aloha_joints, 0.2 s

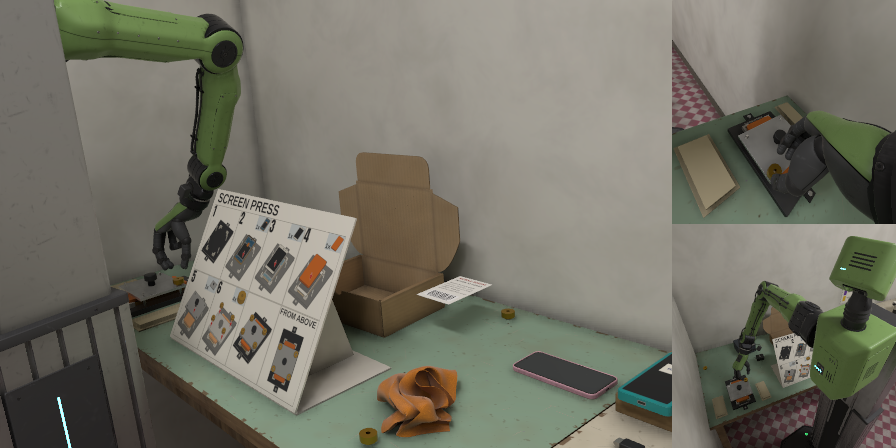R joints -63 78 90 16 68, 217 -465 84, -12 12 -99, 96 29 -8, 30, tips 15 24 124, 24 69 125, 6 69 125, -10 40 66. Torso joints 813. Base. Camera -1057 348 528, 67 -70 -26, -74 -67 -10
[-1.104, 1.366, 1.564, 0.285, 1.195, 0.31, 0.015, 0.024, 0.124, 0.024, 0.069, 0.125, 0.006, 0.069, 0.125, -0.010, 0.040, 0.066, 0.813, 0.000, 0.000, 0.000]

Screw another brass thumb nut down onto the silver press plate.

[-1.061, 1.356, 1.599, 0.221, 1.221, 0.35, 0.015, 0.022, 0.124, 0.024, 0.071, 0.125, 0.006, 0.071, 0.125, -0.010, 0.040, 0.066, 0.813, 0.000, 0.000, 0.000]
